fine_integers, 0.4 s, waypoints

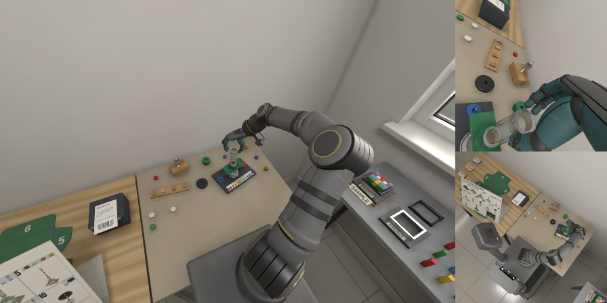R 487 -110 177, 0 4 -100, 58 81 4, 39, tips 12 13 104, 18 65 106, 3 65 105. Base. Camera 12 126 749, 62 -27 -74, -40 -92 0
48725,-10951,17676,-9607,-29803,-653,3906,1232,1337,10429,1772,6485,10564,291,6522,10541,0,0,0

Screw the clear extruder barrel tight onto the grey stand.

48484,-11141,17447,5348,-30610,-435,3921,1248,1346,10431,1769,6480,10567,293,6528,10537,13,-6,0
